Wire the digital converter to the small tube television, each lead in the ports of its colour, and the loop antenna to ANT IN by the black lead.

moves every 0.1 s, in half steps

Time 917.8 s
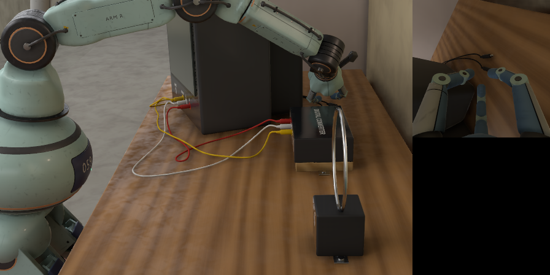C521 R569625659514562578506578437030t500477646i520511646m481512647e484546599

R506526532
R506526532
R505522528
R504512516
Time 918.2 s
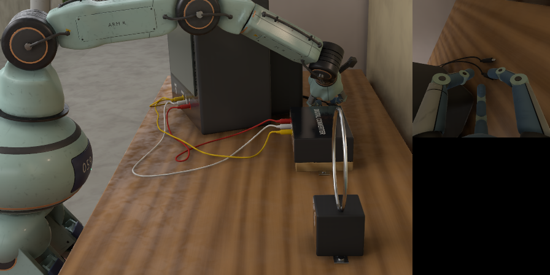C521 R570630665514562578506578437030t500477646i520511646m481512647e485553602

hold
hold
hold
R500508508
R502516518
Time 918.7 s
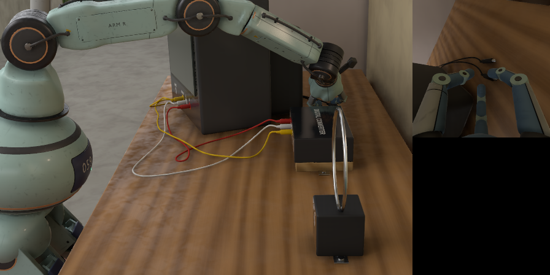C521 R570631666514561578506578437030t500477646i520511646m481512647e485555603

R502522518
R501520512
R500520506
R500518502
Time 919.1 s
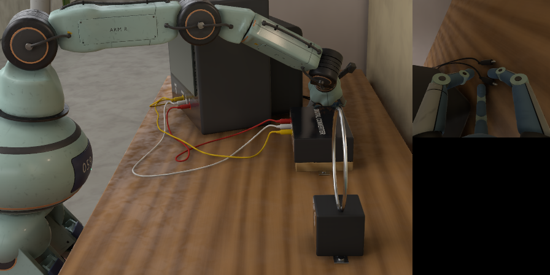C521 R571635669514562578506578437030t500477646i520511646m481512647e485560604

R500512500
hold
hold
R502506500m499505501
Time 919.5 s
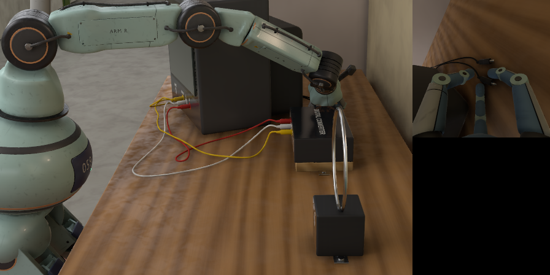C521 R571636669514562578506578437028t500477646i520511646m482508645e485561604

R502510500500500498500t500505500i495498500m504501501
Rt500511500i490495500m509498501
Rt500511500i490495500m509499501
Rt500502500i497498499m503503500
